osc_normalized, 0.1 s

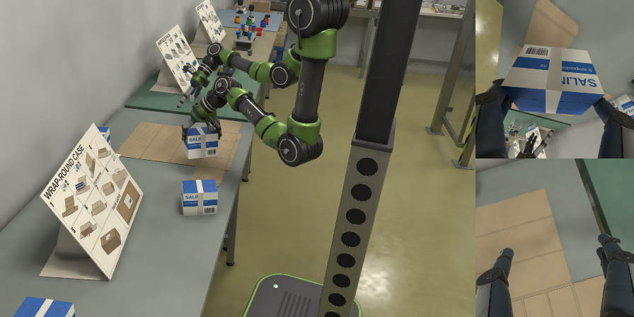R 677 -315 148, 47 -1 -88, -1 -100 0, 126, tips 0 -75 146, 12 74 147, -12 74 147. L 471 20 166, 22 -31 -92, 80 60 -1, 106, tips 0 59 146, 12 -65 148, -12 -63 147. Base. Camera -104 1394 908, 26 -83 -49, -94 -33 6

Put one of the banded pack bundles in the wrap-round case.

[0.000, 0.000, 0.000, 0.000, 0.000, 0.000, -1.00, 0.000, 0.000, 0.000, 0.000, 0.000, 0.000, 0.000, 0.000, 0.000, 0.004, -0.144, -0.028, -0.013, -0.005, -0.067, -0.44, 0.000, 0.000, 0.000, 0.000, 0.000, 0.000, 0.000, 0.000, 0.000, 0.000, 0.000, 0.000]
